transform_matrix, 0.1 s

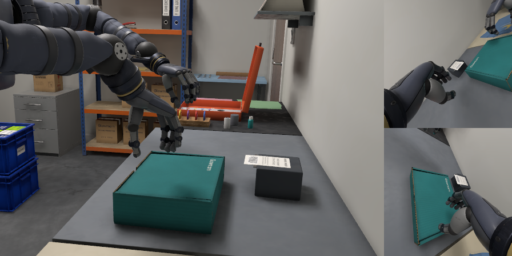R 534 -81 153, 1 0 -100, 67 75 0, 55, tips 15 11 124, 21 82 126, 4 82 125, -13 83 122, -27 84 110. L 546 274 191, 35 -24 -91, -75 51 -42, 30, tips 15 -24 125, 21 -69 126, 4 -69 126, -12 -70 121, -27 -71 110. Base. Camera 708 -820 386, -12 96 -24, 99 13 3
right matrix: -0.747 0.665 0.009 0.534 0.665 0.747 -0.004 -0.081 -0.009 0.003 -1.000 0.153; gripper: 0.055; thumb: 0.015 0.011 0.124; index: 0.021 0.082 0.126; middle: 0.004 0.082 0.125; ring: -0.013 0.083 0.122; little: -0.027 0.084 0.110
left matrix: -0.563 -0.749 0.350 0.546 -0.827 0.510 -0.239 0.274 0.000 -0.424 -0.906 0.191; gripper: 0.030; thumb: 0.015 -0.024 0.125; index: 0.021 -0.069 0.126; middle: 0.004 -0.069 0.126; ring: -0.012 -0.070 0.121; little: -0.027 -0.071 0.110
base: 0.000 0.000 0.000

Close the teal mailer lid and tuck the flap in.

right matrix: -0.834 0.552 0.004 0.551 0.552 0.834 -0.001 -0.096 -0.004 0.001 -1.000 0.160; thumb: 0.015 0.012 0.124; middle: 0.004 0.081 0.125; little: -0.027 0.083 0.109
left matrix: -0.563 -0.749 0.350 0.546 -0.827 0.509 -0.239 0.274 0.001 -0.424 -0.906 0.191; index: 0.021 -0.069 0.125; middle: 0.004 -0.070 0.126; little: -0.027 -0.072 0.110
